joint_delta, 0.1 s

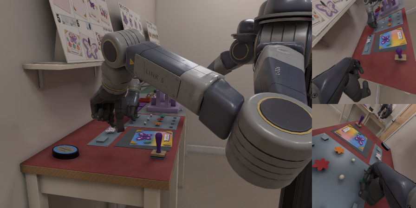R joints 36 61 -50 44 79 -94 -91, 567 -263 827, 0 0 -100, 0 100 0, 2, tips 17 33 106, 19 56 108, 6 43 73, -10 40 65, -21 39 58. L joints 68 68 -72 103 85 -76 -22, 467 233 948, 0 0 -100, -65 76 0, 12, tips 18 -28 107, 17 -67 108, 6 -43 74, -10 -40 66, -22 -39 59. Torso joints 541. Base. Camera 255 761 1144, 19 -96 -22, -98 -20 1

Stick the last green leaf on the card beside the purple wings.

R501502502504501496505498t501503498i500497498m500500497r500500497l500500498 L500500500500500500500501t500500500i500500500m500500500r500500500l500500500 B500500500
